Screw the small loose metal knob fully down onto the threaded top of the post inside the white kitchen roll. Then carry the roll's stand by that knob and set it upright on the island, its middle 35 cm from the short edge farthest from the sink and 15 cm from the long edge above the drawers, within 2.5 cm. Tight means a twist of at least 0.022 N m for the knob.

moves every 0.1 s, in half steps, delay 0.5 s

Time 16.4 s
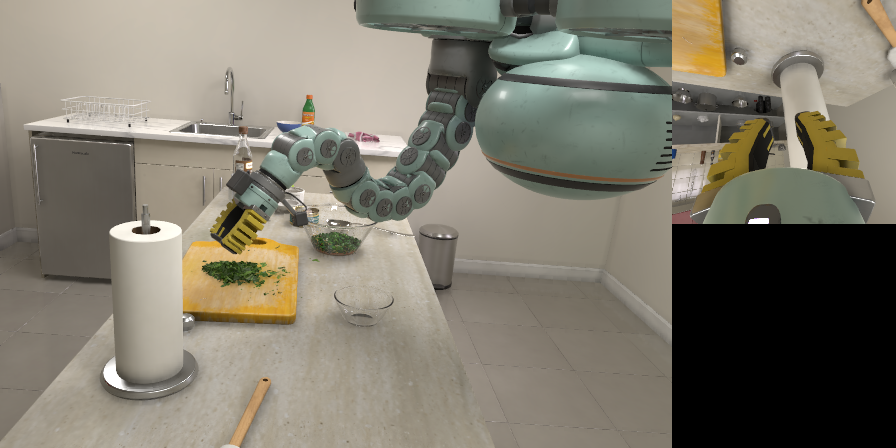C517 R458581476446577466552499415031e513565512

R490536525503508492500
R493524519505508493500
R496514511
hold
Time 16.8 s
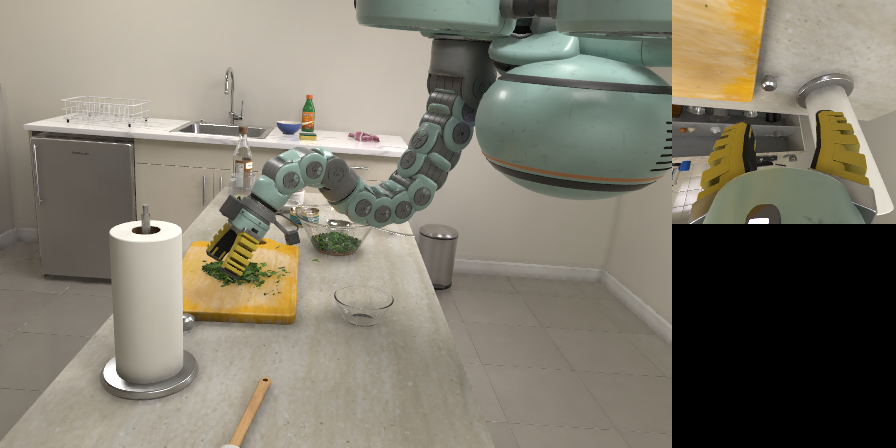C517 R454596488449581472548500412065e513572520

hold
hold
R496492498498486501460
R492482497498472504460
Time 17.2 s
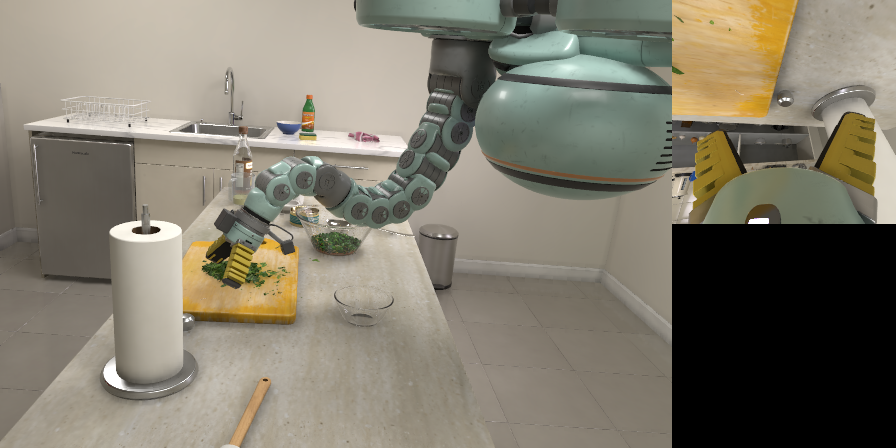C517 R452602493452584477543500410087e512574523

R486472496497466505460
R485468495497464505500
R484462493495464504500
R481458493495464504461
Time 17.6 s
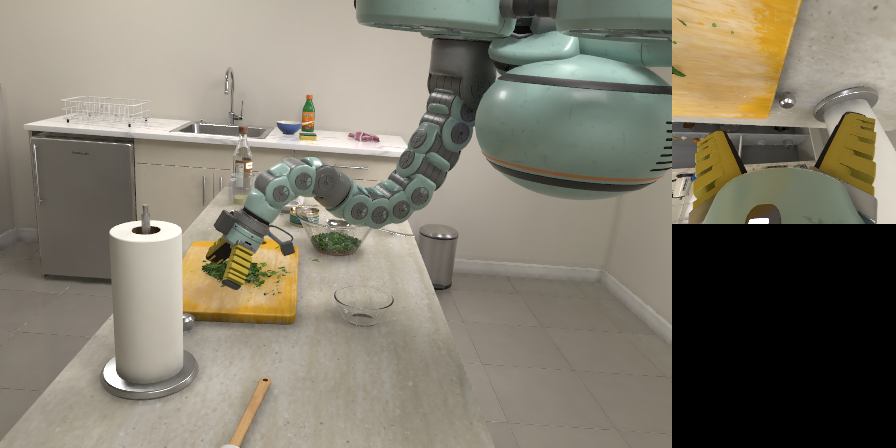C517 R452603493452585477543500410087e512574523

R478456493495464504500
R476456494495464504500
R478458493494464502500
R478456493493464504500
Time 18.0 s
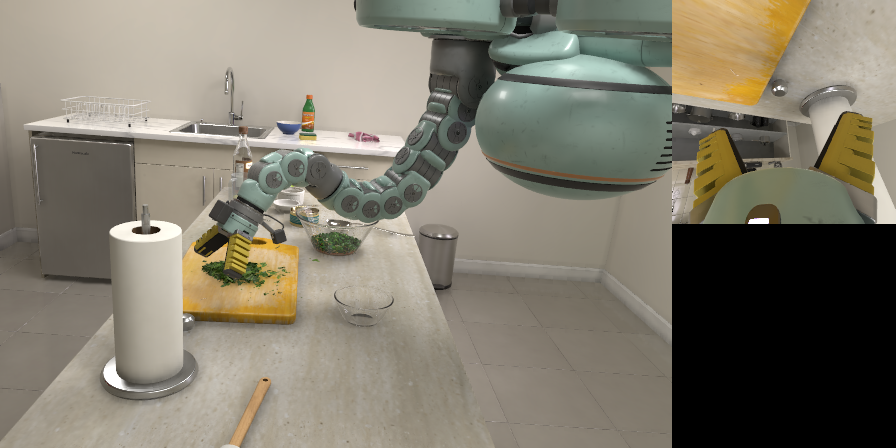C517 R450597492456582464564501423083e508572526

R478458493494464502500
R479460494494464502500
R481466493494464502500
R485470495494464502500
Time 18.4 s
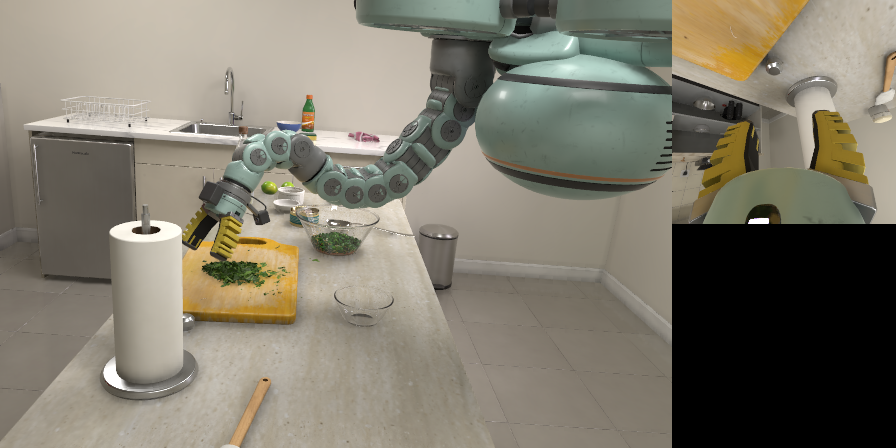C517 R445589491465580452581500441052e500565529

R489478496494464502500
R493486498496468501500
R497492500496478501500
hold
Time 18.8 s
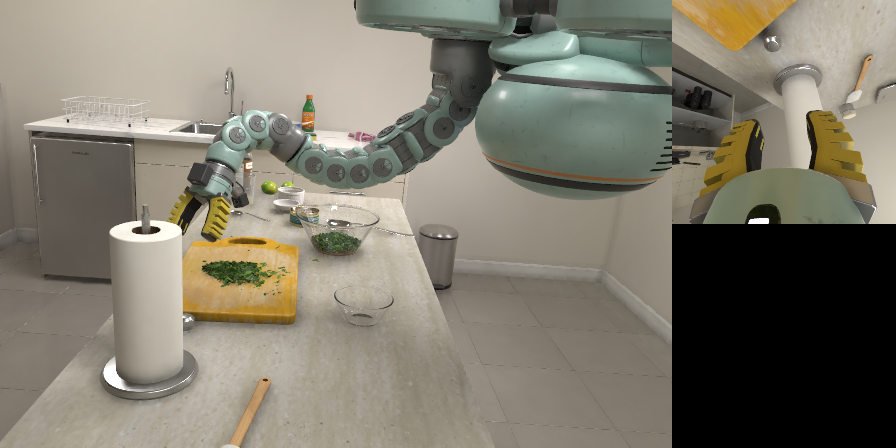C517 R441580489477577441593500464048e490556532

hold
hold
R500502500
R500508500e500508497
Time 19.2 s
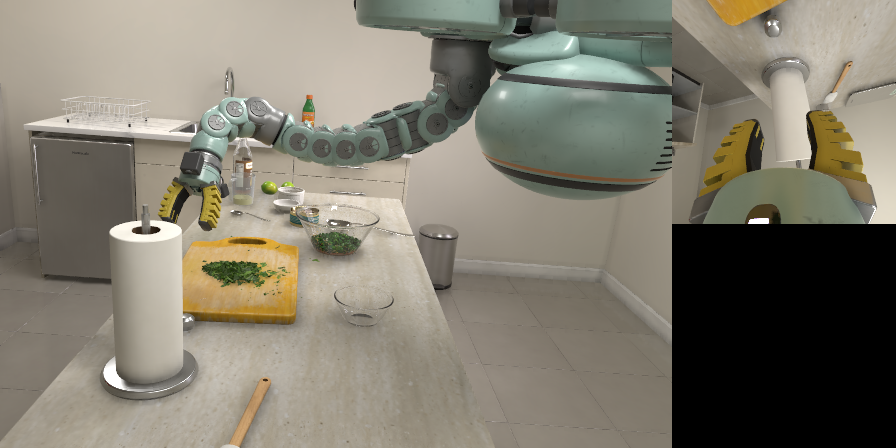C517 R439577489491575435599500487048e483546534

R500520500e500520497
R500534500e500534497
R500546500e500544500
R500556497e502550499
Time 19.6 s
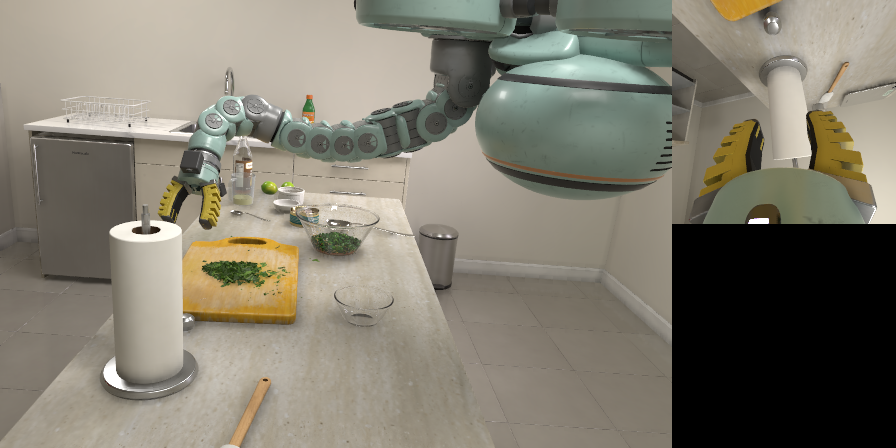C517 R439576489492575434599500489048e482544535

R500554500e500550500
R500550500e502550499
R500548500e500548500
R500548500e500546500
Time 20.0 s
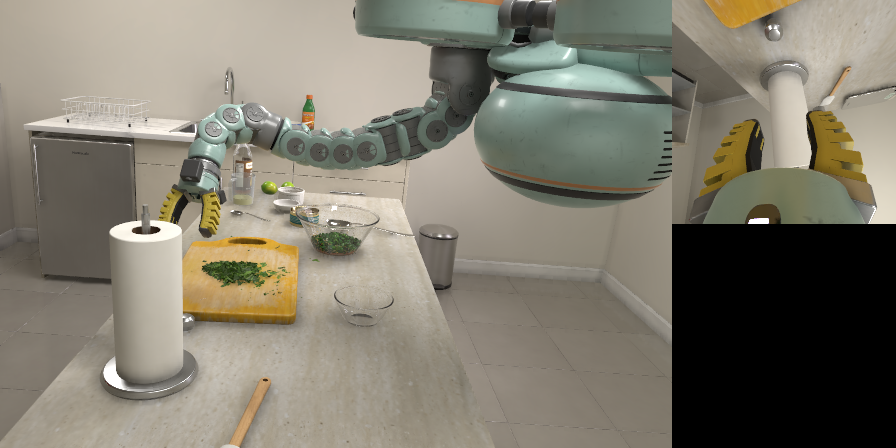C517 R439581489492575434599500489048e482548535

R501542502e501544502
R500538500e500542500
R500544500e500544500
R500544500e500544500
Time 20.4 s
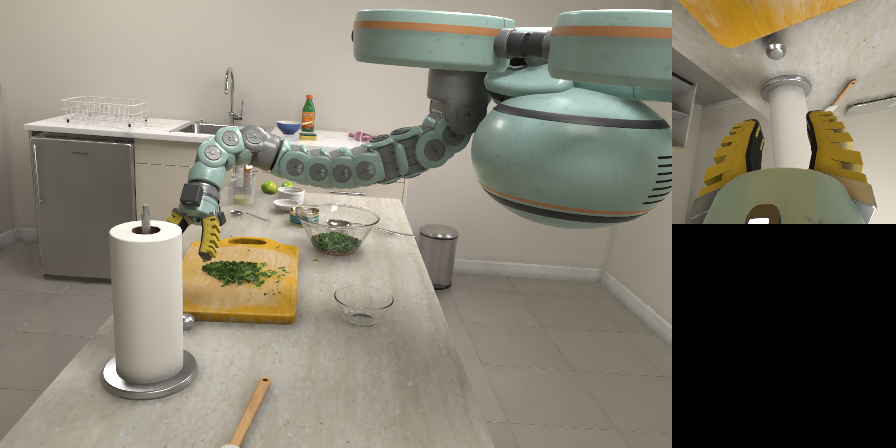C517 R439592489492575434599500489048e482558534

R502544499e500544500
R500540500e500542500
R500538500e500540500
R500528500e498534501
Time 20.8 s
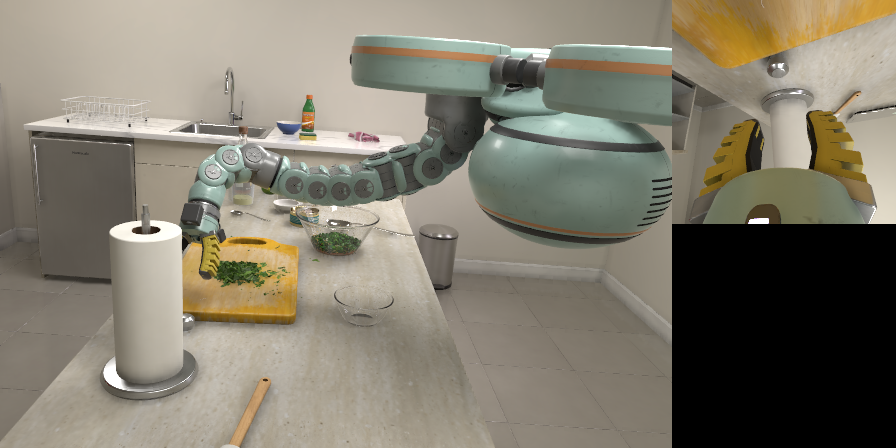C517 R439601489492575434599500488048e482567534

R500516500e501522502
hold
hold
hold
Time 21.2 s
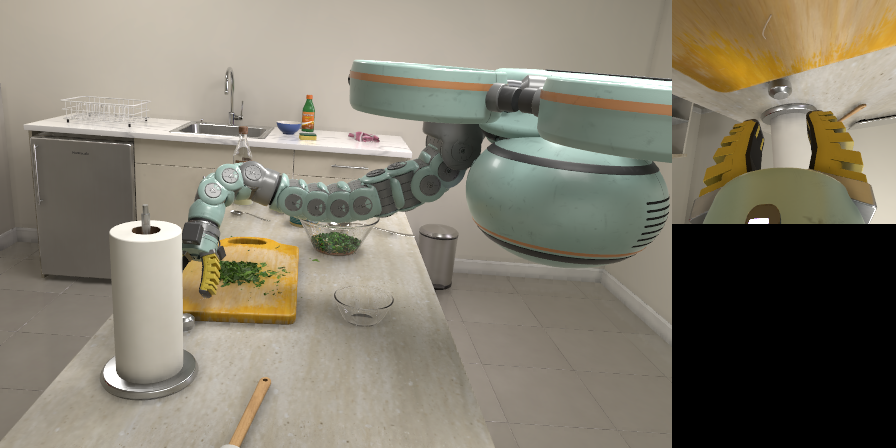C517 R439610489492575434599500489048e482576534

hold
R499508490
R497516481
R496526474
